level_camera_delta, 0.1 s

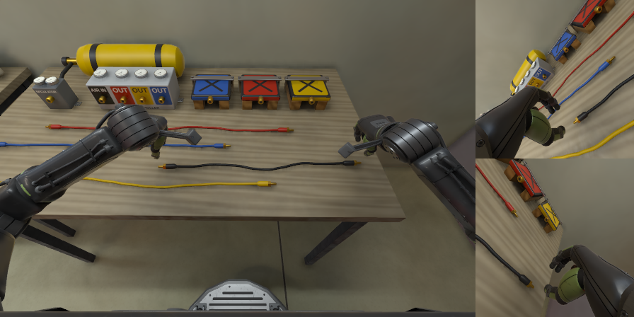R 359 468 400, 33 93 17, -6 -16 99, 32, tips 15 23 125, 24 70 125, 6 70 125, -10 40 66, -21 40 60. L -218 455 378, -26 97 4, 4 5 -100, 32, tips 15 -23 125, 24 -70 125, 7 -70 125, -10 -40 66, -21 -40 60. Base. Head 0 53. Camera 1417, 0 80 60, 100 0 0

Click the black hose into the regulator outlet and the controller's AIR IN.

R498515502486503487499t500500500i500499500m500500500r500500500l500500500 L498521501496501519499t500500500i500501501m500500500r500500500l500500500 B500500500
